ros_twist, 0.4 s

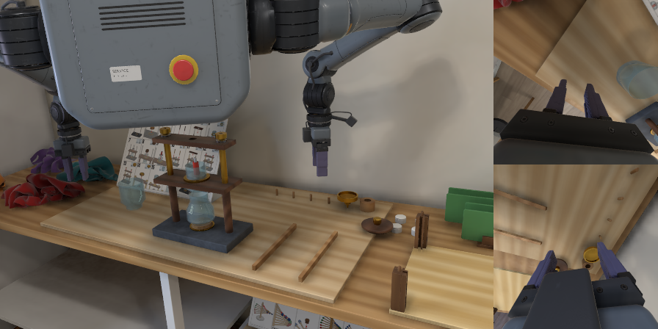R 391 -340 164, -1 0 -100, 100 -1 -1, 80. L 500 400 142, -1 0 -100, 2 -100 0, 35. Base. Camera -848 -170 611, 94 3 -33, 1 -100 -7

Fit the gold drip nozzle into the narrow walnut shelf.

right_twist: {linear: {x: 0.079, y: -0.174, z: -0.130}, angular: {x: 0.01, y: -0.01, z: 0.02}}
right_gripper: {position: 0.080}
left_twist: {linear: {x: 0.000, y: 0.000, z: 0.000}, angular: {x: 0.00, y: 0.00, z: 0.00}}
left_gripper: {position: 0.035}
cmd_vel: {linear: {x: 0.000, y: 0.000}, angular: {z: 0.000}}
